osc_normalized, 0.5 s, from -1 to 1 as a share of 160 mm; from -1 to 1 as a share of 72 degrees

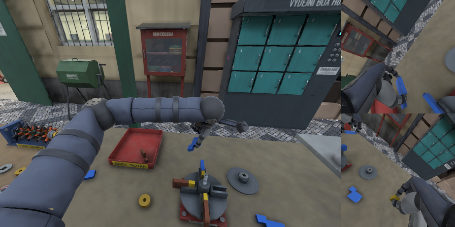R 451 -331 1054, 0 0 -100, 98 21 0, 0, tips 17 37 124, 17 58 125, 7 45 63, -10 43 56, -22 42 51. L 577 66 983, 0 22 -98, -100 0 0, 31, tips 16 -15 124, 18 -79 126, 6 -44 63, -10 -42 56, -22 -41 51. Base. Camera 135 31 1342, 82 30 -48, 34 -94 0

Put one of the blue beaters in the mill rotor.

[0.000, 0.000, 0.000, 0.000, 0.000, 0.000, 1.00, 0.000, 0.000, 0.000, 0.000, 0.000, 0.000, 0.000, 0.000, 0.000, 0.000, 0.000, 0.000, 0.000, 0.000, 0.000, -0.333, -0.343, 0.012, -0.394, 0.140, -0.461, 0.66, 0.000, 0.000, 0.000, 0.000, 0.000, 0.000, 0.000, 0.000, 0.000, 0.003, -0.011, -0.004, 0.000, 0.000, 0.000, 0.000, 0.000, 0.000]
